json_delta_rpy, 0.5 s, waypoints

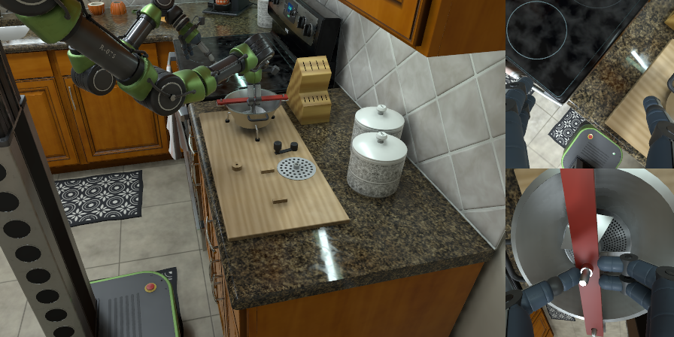R 600 181 1032, 2 17 -99, -9 -98 -17, 16, tips 0 -17 129, 12 17 130, -12 16 130. L 477 419 1099, 36 22 -91, 52 -85 0, 126, tips 0 75 145, 12 -74 147, -12 -74 147. Base. Camera 263 -1040 1659, 22 78 -58, 96 -27 0

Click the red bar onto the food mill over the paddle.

{"right": {"position": {"x": -0.3, "y": 0.2, "z": -10.8}, "rotation": {"roll": 0.1, "pitch": 0.0, "yaw": 0.0}, "grip": 0.01, "thumb": {"thumb_x": 0.0, "thumb_y": 23.0, "thumb_z": -18.0}, "index": {"index_x": 0.0, "index_y": -17.0, "index_z": -9.0}, "middle": {"middle_x": 0.0, "middle_y": -17.4, "middle_z": -9.0}}, "left": {"position": {"x": -0.4, "y": -0.3, "z": 0.6}}, "base": {"forward": 0.0, "left": 0.1, "turn_left": 0.0}}
